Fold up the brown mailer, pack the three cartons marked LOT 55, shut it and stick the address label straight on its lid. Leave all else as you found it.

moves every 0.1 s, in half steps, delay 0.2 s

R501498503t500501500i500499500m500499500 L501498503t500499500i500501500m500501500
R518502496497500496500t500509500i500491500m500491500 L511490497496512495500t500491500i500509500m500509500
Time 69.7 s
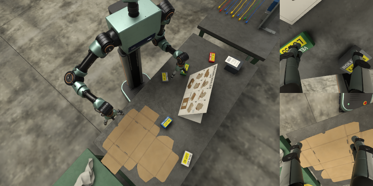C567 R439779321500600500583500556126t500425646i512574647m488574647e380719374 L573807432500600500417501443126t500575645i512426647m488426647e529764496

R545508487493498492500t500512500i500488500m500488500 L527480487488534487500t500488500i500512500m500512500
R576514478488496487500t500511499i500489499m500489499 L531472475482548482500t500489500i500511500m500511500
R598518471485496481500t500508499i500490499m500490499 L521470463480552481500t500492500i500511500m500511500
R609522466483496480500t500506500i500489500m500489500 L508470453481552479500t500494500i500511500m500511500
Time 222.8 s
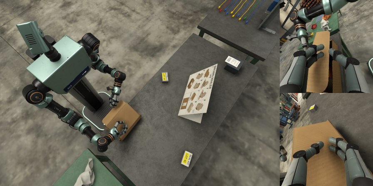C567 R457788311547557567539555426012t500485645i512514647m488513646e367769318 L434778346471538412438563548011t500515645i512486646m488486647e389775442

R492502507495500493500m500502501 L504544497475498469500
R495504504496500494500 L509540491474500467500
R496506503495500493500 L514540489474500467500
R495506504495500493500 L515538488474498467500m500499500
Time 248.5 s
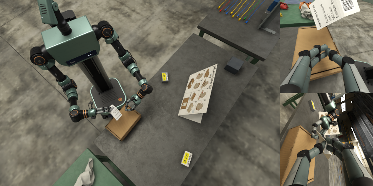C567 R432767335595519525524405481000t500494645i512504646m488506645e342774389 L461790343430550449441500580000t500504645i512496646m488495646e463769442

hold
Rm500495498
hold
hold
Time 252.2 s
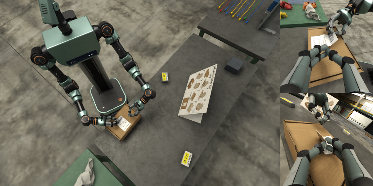C567 R442796319597524504515453413000t500494645i512504646m488506646e346772387 L468790332431550448440500580000t500504645i512496646m488495646e466764430

hold
hold
Ri500493497m500496499
hold
hold
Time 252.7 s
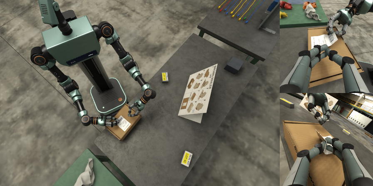C567 R442796319597524503515453413000t500494645i512504646m488506646e346773387 L468790332431550448440500580000t500504645i512496646m488495646e466764430

hold
hold
hold
hold
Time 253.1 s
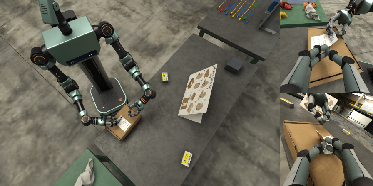C567 R442796320597524503515453413000t500494645i512504646m488506646e346773387 L468790332431550448440500580000t500504645i512496646m488495646e466764430

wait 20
R495498504 L501492489500502500500
R491498509 L499488475
L490488461500502500500
R494498504i500494497m500494497 L478496460
R495500502 L471504460
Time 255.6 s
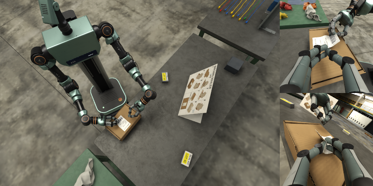C567 R441796320597524503514453413000t500494645i512504646m488507646e346773388 L468789329430550449441500581000t500504645i512496646m488495646e466762426

L471512465
R496502503 L472516468
L472520472
L479520480
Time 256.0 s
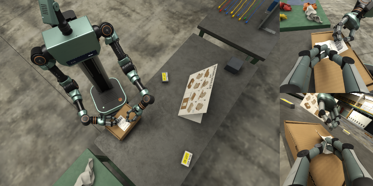C567 R441796320597523503514453413000t500494644i512503646m488507646e345773388 L463791319430550449441500581000t500504645i512496646m488495646e462758417

L483522489
L489520495
L494518499
L496512500
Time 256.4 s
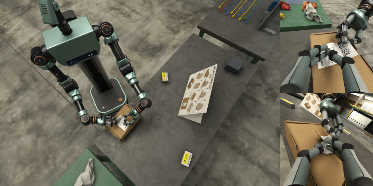C567 R441796320597523504514453413000t500494644i512503646m488507646e345773388 L459795315430550449441500581000t500504645i512496646m488495646e461757414

L496510503
Lm500501500
L497510505
hold
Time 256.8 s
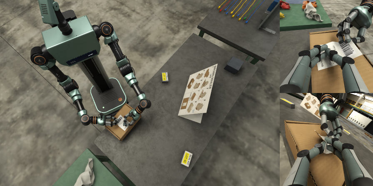C567 R441796321597523503514453413000t500494644i512503646m488507646e346773388 L458798315430550448441501581000t500504645i512496646m488496645e460756413

hold
Rt500505498i500496499m500495498
Rt500502499i500499499m500498499
Rt500499500i500501500m500501500
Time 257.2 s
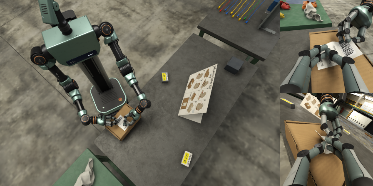C567 R441796321597523503515453413000t500494644i512503646m488507646e346773388 L458798315430550448441501581000t500504645i512496646m488496646e460756413

Rt500498500i500502500m500502500
Rt500496500i500503500m500503500
Rt500495500i500504500m500504500
Rt500488501i500511500m500508500
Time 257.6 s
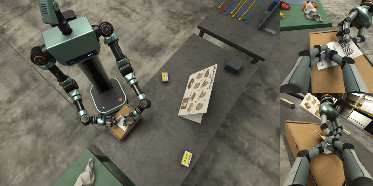C567 R441796321597523503515453413000t500493644i512505646m488509646e345773388 L458798315430550448441501581000t500504645i512496646m488496645e460756413

Rt500486501i500511500
Rt500487501
Rt500491500
Rt500495500
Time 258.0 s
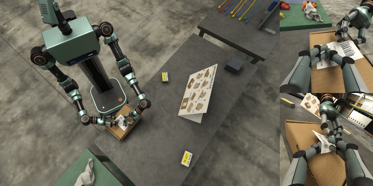C567 R441796320597524503515453413018t500481645i512515646m488516646e345773388 L458798315430550449441501581000t500505645i512496646m488497645e460756413

Rt500502500
R497498501t500505500
R494498499t500505500
R488496501
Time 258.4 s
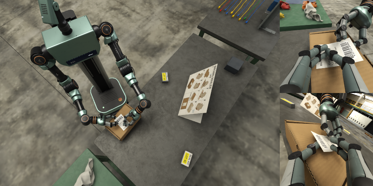C567 R441796321597524503515453413025t500476645i512518646m488517646e345773388 L458798315430550448441501581000t500505645i512496646m488497645e460756413

R480492499
R473490500
R462484499
R456480498504498502500
